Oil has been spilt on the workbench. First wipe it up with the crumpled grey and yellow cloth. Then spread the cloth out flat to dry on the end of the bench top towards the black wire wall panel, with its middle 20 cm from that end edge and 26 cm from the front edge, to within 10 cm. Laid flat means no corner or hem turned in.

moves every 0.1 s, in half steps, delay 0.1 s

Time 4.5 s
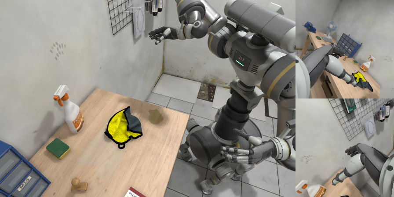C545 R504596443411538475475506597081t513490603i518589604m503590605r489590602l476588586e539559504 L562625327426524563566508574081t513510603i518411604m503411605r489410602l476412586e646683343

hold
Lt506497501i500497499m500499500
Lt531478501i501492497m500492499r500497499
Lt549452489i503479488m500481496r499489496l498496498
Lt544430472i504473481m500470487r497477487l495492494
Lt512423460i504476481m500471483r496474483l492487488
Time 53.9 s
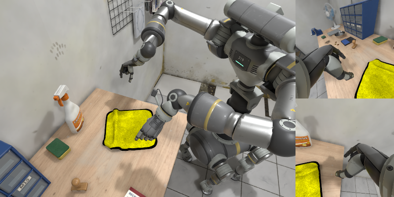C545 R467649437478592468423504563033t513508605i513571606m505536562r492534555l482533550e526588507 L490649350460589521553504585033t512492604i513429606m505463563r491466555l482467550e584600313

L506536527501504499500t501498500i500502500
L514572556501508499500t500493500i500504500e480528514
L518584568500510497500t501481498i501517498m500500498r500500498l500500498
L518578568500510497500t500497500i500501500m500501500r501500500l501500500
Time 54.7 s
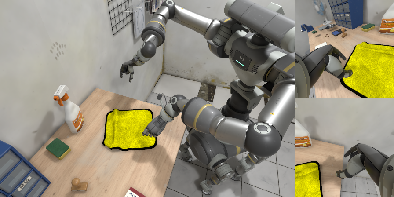C545 R468649437478592468423504563033t513508605i513571606m505536562r492534555l482533550e525588507 L496673370466590526562501579022t513485604i513436605m505464562r492466555l483467550e576612319

L508560523t500501500i500499500e488536517
L503552509e494532511
L500542500e498524507
L501534499
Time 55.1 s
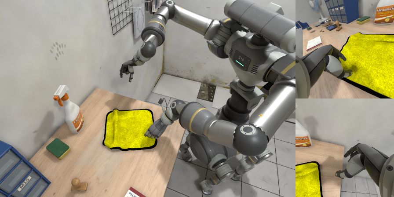C545 R468649437478592468423504563033t513508605i513571606m505536562r492534555l482533550e525588507 L498686376467590527564500577021t513484604i513437605m505463562r492466555l482467550e573620323

L504522502
L511510506
L524504511t500501501
L535504514
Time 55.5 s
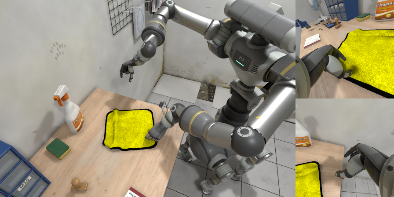C545 R468649437478592468423504563033t513508605i513571606m505536562r492534555l482533550e525588507 L499691376467590527564500577021t513483604i513437605m505463562r492466555l482467550e573623324

L541504517t499502501
L543504517t498502500e506502495
L543504517t497503500e504500496
L543504517t496503500e504504496
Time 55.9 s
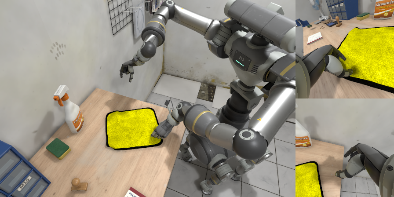C545 R468649437478592468423504563033t513508605i513571606m505536562r492534555l482533550e525588507 L507691379466590527564500577020t515483605i513437605m505463562r492466555l482467550e575624322

L545504518t496503500e504508496
L542502518t496504500e504506499
L538490517e503498497
L531474512t496506500i499499500
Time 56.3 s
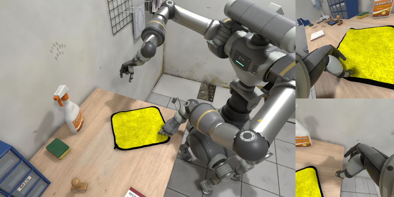C545 R468649437478592468423504563033t513508605i513571606m505536562r492534555l482533550e525588507 L516691383466590527564500577021t514483604i513437605m505463562r492466555l482467550e576624322

L518448505t499504500i500498500
L509428497t501501500e506456486
L505422479t502500500i500498500e516446476
L504426458t502500500i500498500e534446463
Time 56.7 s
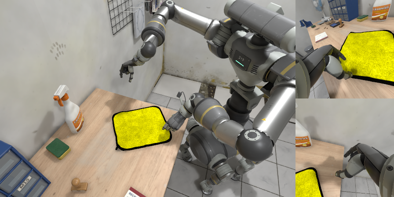C545 R468649437478592468423504563033t513508605i513571606m505536562r492534555l482533550e525588507 L520681384467590527564500577027t511488604i513435605m505463562r492466555l482467550e577619320

L506432437t501501500i500497500e555452451
L508436421i500498500e572454445
L509438414t500502500i500497500e582458447
L509438414i500499500e586462454
